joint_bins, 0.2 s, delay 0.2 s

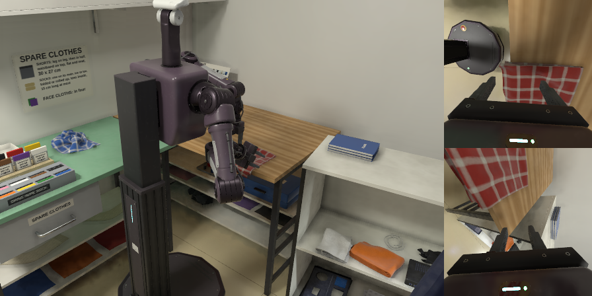R joints -16 29 -52 127 69 -38 -93, 409 -160 879, 83 -14 -54, 54 -8 84, 44. L joints 92 17 -109 97 -72 0 82, 432 35 879, -1 0 -100, 100 4 -1, 96. Torso joints 750. Base. Camera -761 -1112 1661, 63 64 -43, 72 -69 2

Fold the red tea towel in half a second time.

126 131 128 132 127 126 128 101 124 114 126 104 129 133 125 223 128 128 128 128
